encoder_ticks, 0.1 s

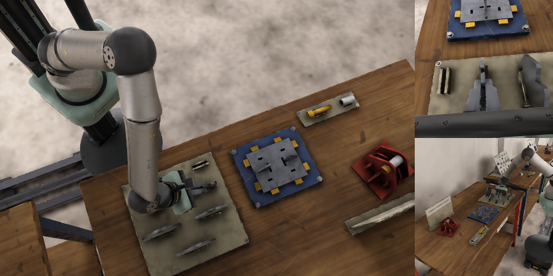R joints -12 47 -38 114 -92 -68 -147, 550 -12 32, 32 60 -73, 88 -47 0, 6. Torso joints 529. Camera 693 -165 1045, -21 27 -94, 77 63 0
1912,2578,1616,3351,1003,1280,380,6,529

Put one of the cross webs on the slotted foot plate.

1909,2568,1612,3353,995,1279,387,0,530
